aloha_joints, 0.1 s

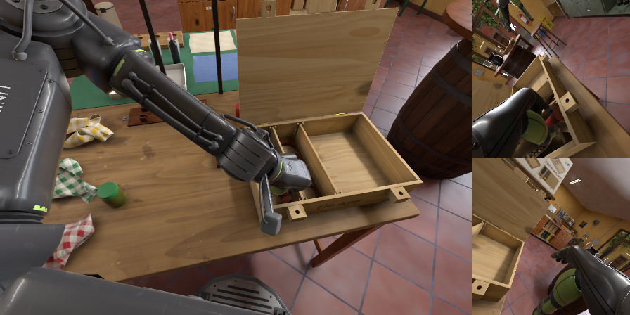R joints -29 63 58 124 77 -62 5, 404 -443 227, 41 4 -91, 90 11 41, 96, tips 15 -12 123, 21 106 124, 4 106 125, -13 107 122, -28 104 102. L joints 110 17 -116 127 51 -44 60, 343 -57 92, 17 6 -98, -37 93 0, 8, tips 16 -31 124, 15 -64 125, 7 -45 63, -10 -43 56, -22 -41 51. Torso joints 363. Base. Head 10 52. Camera 94 10 525, 61 11 -79, 17 -98 0
[1.925, 0.290, -2.029, 2.219, 0.897, -0.773, 1.048, 0.08, 0.016, -0.031, 0.124, 0.015, -0.064, 0.125, 0.007, -0.045, 0.063, -0.010, -0.043, 0.056, -0.022, -0.041, 0.051, -0.507, 1.100, 1.006, 2.166, 1.336, -1.089, 0.094, 1.00, 0.015, -0.012, 0.123, 0.021, 0.106, 0.124, 0.004, 0.106, 0.125, -0.013, 0.107, 0.122, -0.028, 0.104, 0.102, 0.363, 0.000, 0.000, 0.000, 0.176, 0.908]

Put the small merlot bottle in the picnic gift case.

[1.925, 0.300, -2.035, 2.214, 0.898, -0.763, 1.037, 0.00, 0.018, -0.063, 0.110, 0.022, -0.031, 0.109, 0.007, -0.044, 0.063, -0.010, -0.044, 0.056, -0.021, -0.041, 0.051, -0.507, 1.101, 1.006, 2.166, 1.335, -1.089, 0.094, 1.00, 0.015, -0.012, 0.123, 0.021, 0.106, 0.124, 0.004, 0.106, 0.125, -0.013, 0.107, 0.122, -0.028, 0.104, 0.102, 0.363, 0.000, 0.000, 0.000, 0.176, 0.908]
